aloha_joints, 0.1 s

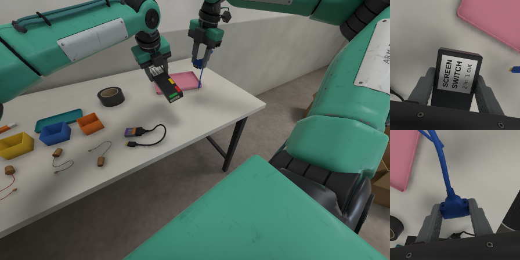R joints -26 123 39 100 122 -81 -79, 557 -391 217, 18 12 -98, -93 -29 -21, 39. L joints 109 -11 -86 63 90 -83 -106, 618 -239 187, 34 -19 -92, -7 -98 18, 55. Torso joints 430. Camera 119 -50 421, 55 -40 -73, -59 -81 0
[1.906, -0.194, -1.497, 1.103, 1.564, -1.443, -1.847, 0.50, -0.446, 2.155, 0.685, 1.738, 2.125, -1.408, -1.375, 0.35, 0.430]

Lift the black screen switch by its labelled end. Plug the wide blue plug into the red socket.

[1.968, -0.161, -1.473, 1.101, 1.552, -1.396, -1.789, 0.41, -0.389, 2.217, 0.710, 1.785, 2.122, -1.374, -1.223, 0.27, 0.430]
